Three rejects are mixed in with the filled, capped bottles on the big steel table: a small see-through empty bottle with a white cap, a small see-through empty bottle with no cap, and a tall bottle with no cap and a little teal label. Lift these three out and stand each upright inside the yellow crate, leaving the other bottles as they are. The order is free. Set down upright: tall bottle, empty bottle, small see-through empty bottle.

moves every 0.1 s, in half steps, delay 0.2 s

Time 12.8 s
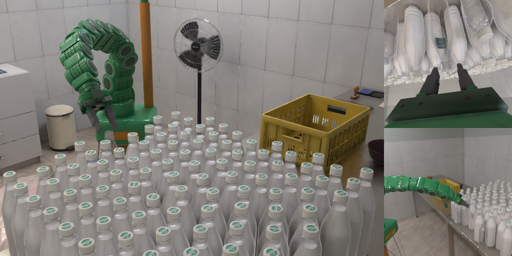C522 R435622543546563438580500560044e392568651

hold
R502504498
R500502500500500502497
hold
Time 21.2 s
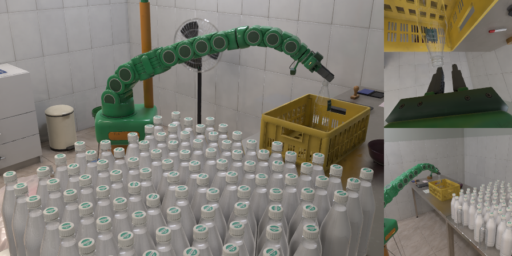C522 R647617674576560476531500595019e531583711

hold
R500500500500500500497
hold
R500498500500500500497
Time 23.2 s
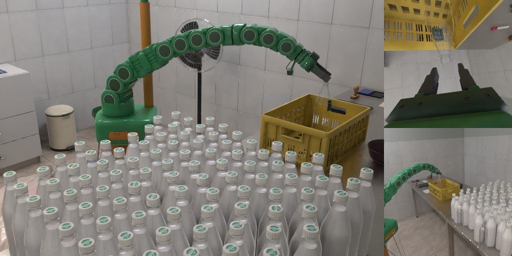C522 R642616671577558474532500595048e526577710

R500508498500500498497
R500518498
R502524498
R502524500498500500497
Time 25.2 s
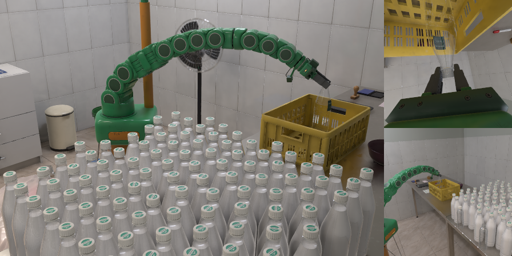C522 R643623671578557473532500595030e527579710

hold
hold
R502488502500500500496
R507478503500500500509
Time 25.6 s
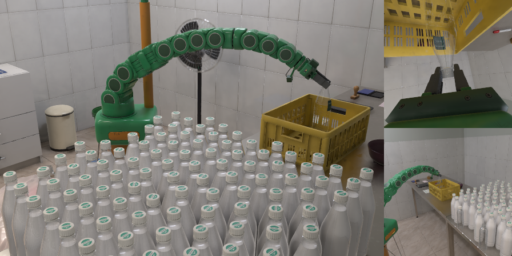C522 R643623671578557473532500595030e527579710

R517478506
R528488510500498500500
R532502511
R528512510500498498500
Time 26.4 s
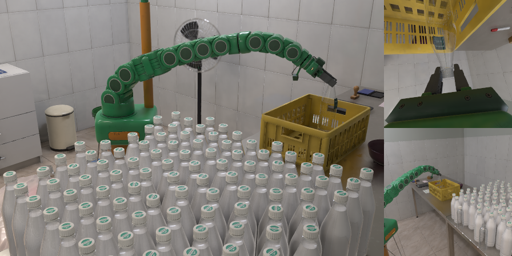C522 R650622673578557474531500595030e533587710

hold
hold
R498502500500500502524
hold
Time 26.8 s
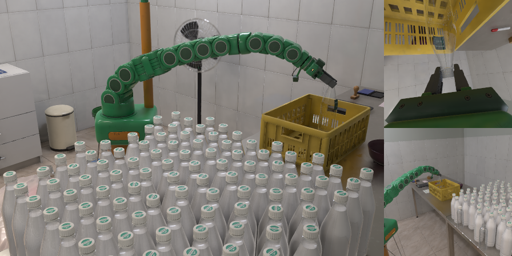C522 R650623674578557474531500595030e533588710

hold
hold
R496492501
R490482501
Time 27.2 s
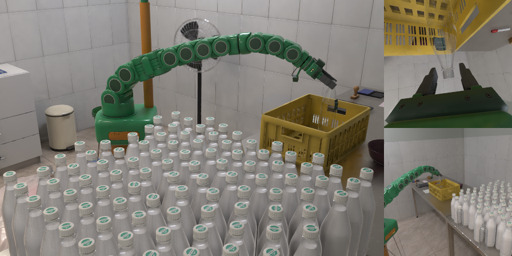C522 R650624674578557474531501595054e533588710

R476466504
R460452506
R446442502
R435444496
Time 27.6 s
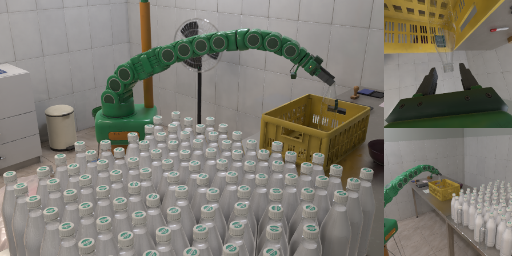C522 R646619674578557474531500595054e531583711

R428446491
R419456484
R412456477500502502500
R404462470502506502500
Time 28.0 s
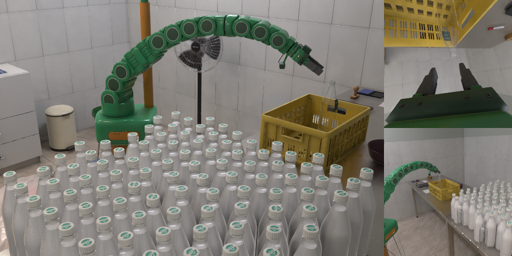C522 R634609673578557474531500595054e518566713

R399474462502508502500
R396478455500510502500
R400484452501512504500
R400490452503512504500
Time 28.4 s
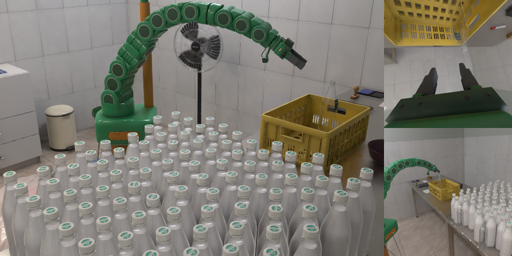C522 R613601668577557472534499594054e500551712

R397496449503510504500
R399494446501510504500
R399500444501512504500
R401498444501512504500
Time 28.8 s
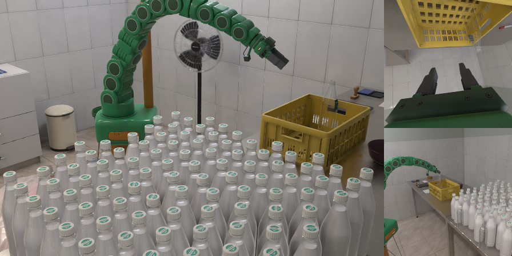C522 R589598656574558466542499591054e483542709

R400502442501512504500
R401504444501512504500
R398500442502512502500
R398506442503512504500
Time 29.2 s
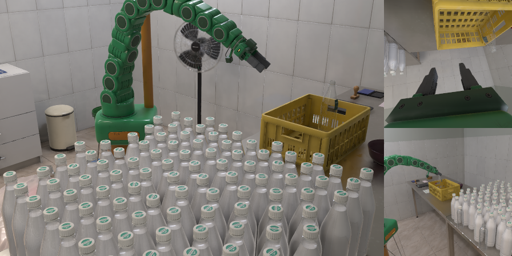C522 R567599645570559461549499587054e468537706

R400508440501512504500
R400504440501512504500
R400506440500512502500
R402510438500512502500
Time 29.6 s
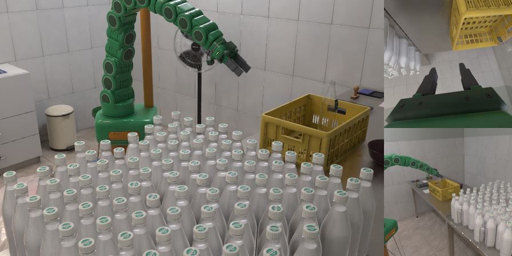C522 R548600635567561456555499583054e453534701

R400512438501512504500
R400508438503512504500
R400508438502512502500
R400508438500512502500
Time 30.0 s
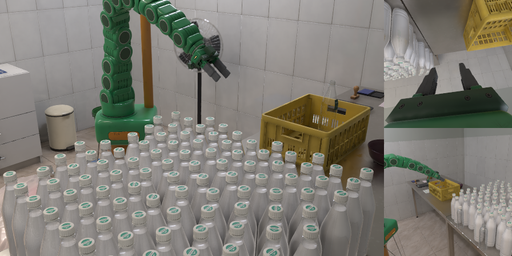C522 R527602623562562452562499579054e439534696

R400508438501514504500
R400510438501514504500
R400510440500512502500e439510473
R400510440500512502500e437512471
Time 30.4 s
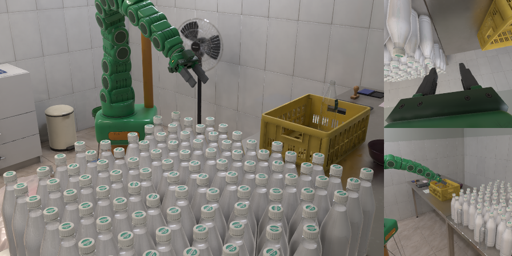C522 R503604609557563447569499572054e425534691

R398512440501512504500
R398512440501510504500
R398512440500508502500
R400512440502506502500
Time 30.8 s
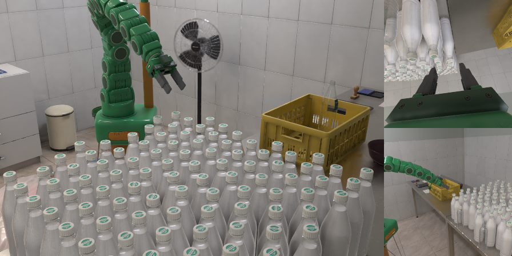C522 R484606598552564443574500568054e412536685

R400510440
R400508440500504502500
R403512444
R414512452
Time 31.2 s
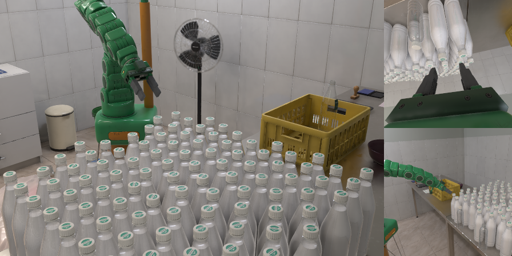C522 R461608584550565442576499565054e396542678

R429508458
R447508468
R466508479
R482502489
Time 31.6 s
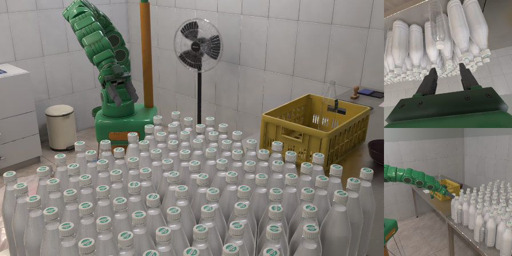C522 R444610575549565442576500565054e384548673

hold
hold
hold
hold
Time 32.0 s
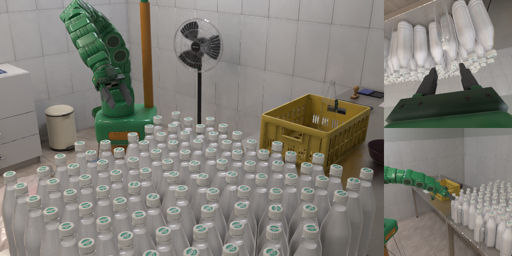C522 R441611573549565442576500564054e381550671

R507510493500500500497
R514526486
R521544477
R526558470498500500497
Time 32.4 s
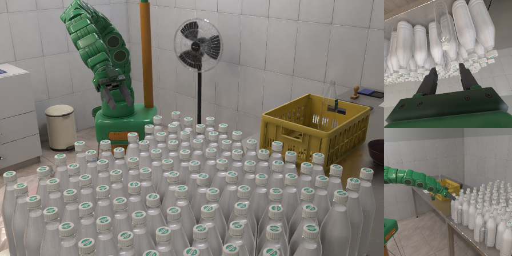C522 R442613572549565442577500564051e382550671

R531572465
R533578463500500500497
R528568468
R521552479500502500497
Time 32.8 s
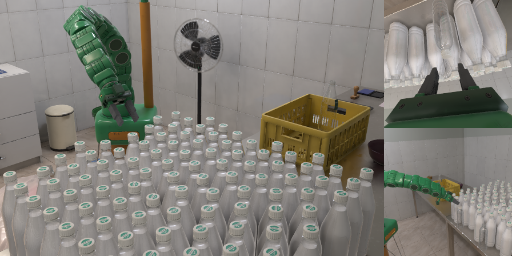C522 R447624566549565442576500565048e386558663

R516540485
R511528490
R505514495
hold
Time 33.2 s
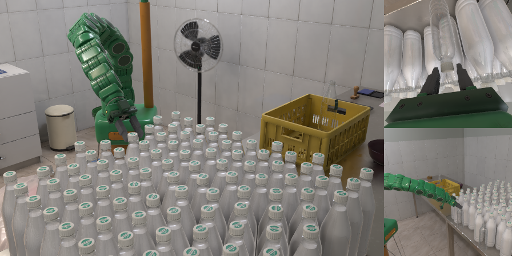C522 R452636561549565442577500564042e391566656

R500498500498500500497
hold
R500500500500500500497
hold
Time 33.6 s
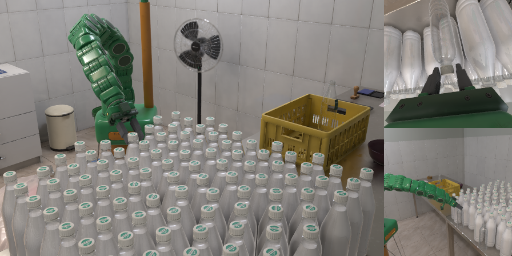C522 R452637560549565441577500564039e392567655

R500498500500500500497
hold
R500500500500500500497
hold
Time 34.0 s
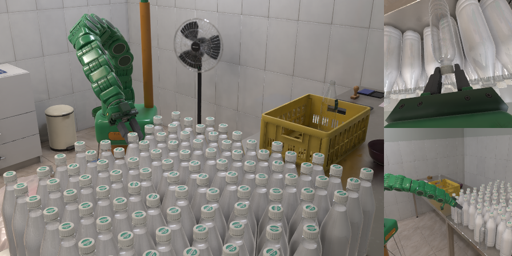C522 R452637560549565441577500564033e392567655

R500500500500500500497
hold
hold
hold
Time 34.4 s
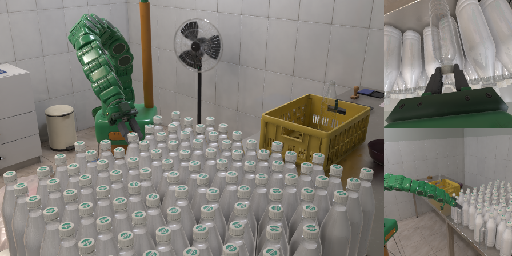C522 R452637560549565441577500564030e392567655

R500488500500500500496
R500472500500500500509
R496456503
R495448507
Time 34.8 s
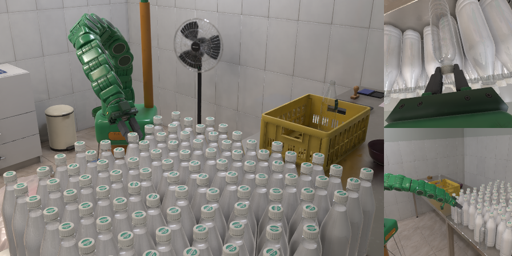C522 R452636560549565441577500564030e392567655

R495454507
R497468505
hold
R498494500
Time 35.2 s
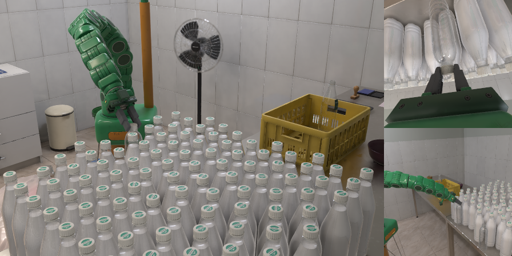C522 R451627561549565441577500564030e392561658

hold
hold
hold
R498496512
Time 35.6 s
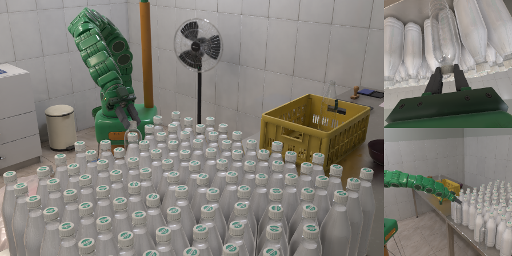C522 R451625561549565441577500564030e392559659

R494490529
R491484550
R492478568
R498468583502498500500
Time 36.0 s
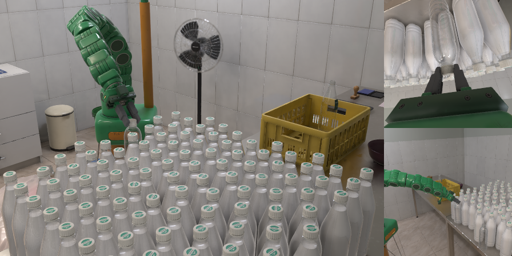C522 R450624565548565441577501564030e390558661

R510464596502496500500
R527456597
R544456593502494500500
R565458583502490500500
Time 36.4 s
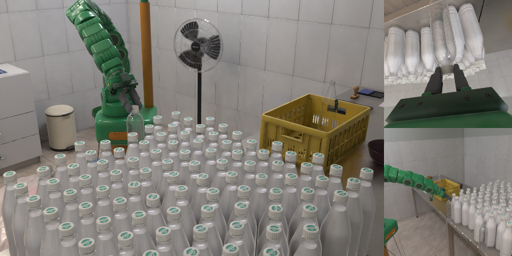C522 R450618581549565441577501564030e387548674

R578456573500490498500
R588458562502490498500
R595460555502490500500
R600460550500490500500
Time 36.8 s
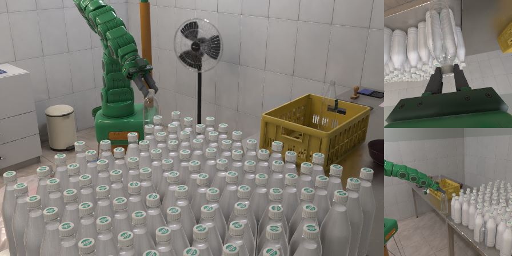C522 R465608600552564444574500568030e393539688

R602460543500490498500
R603462539500490498500
R607464537500490498500
R606466535500490498500
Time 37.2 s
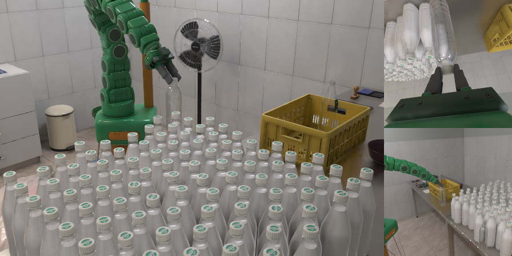C522 R485600610555565448569500573030e406533693

R606468533500490498500
R606468531498490498500
R607468528500490498500
R607472528500490500500
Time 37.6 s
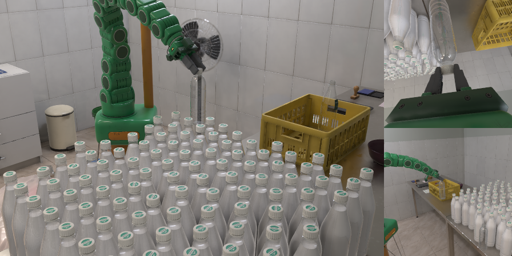C522 R508593617558565451564500577030e422530696

R607472528500490498500
R608470530500490498500
R608474530500490498500
R608474530498490498500
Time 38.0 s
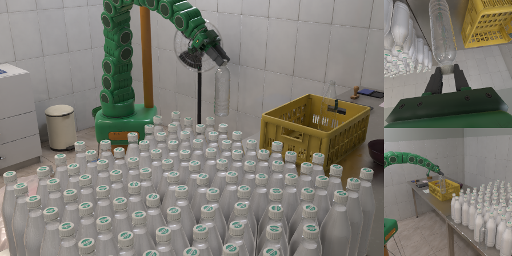C522 R531587623562565456559500581030e438529697

R604476533500490498500
R604478535500490498500
R606486535500490498500
R607488537500492498500
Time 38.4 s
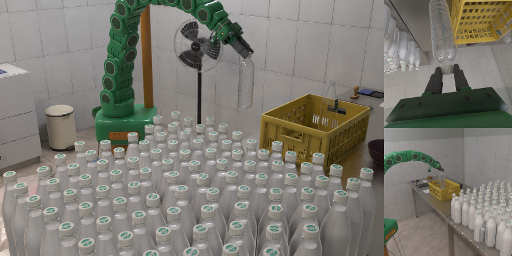C522 R551582629564565459554500584030e455530698

R604500535500492500500
R607508537500490498500
R604518535500490498500
R600532534500490498500
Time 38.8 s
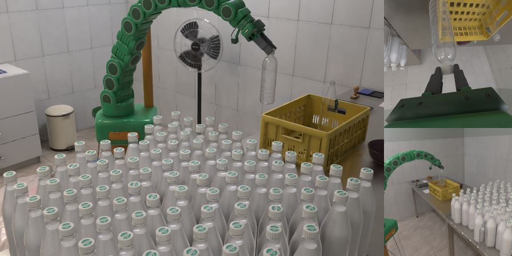C522 R577580637567565464547500588030e474535699

R596540532498492498500
R594554531498494498500
R589558529500494498500
R585566526
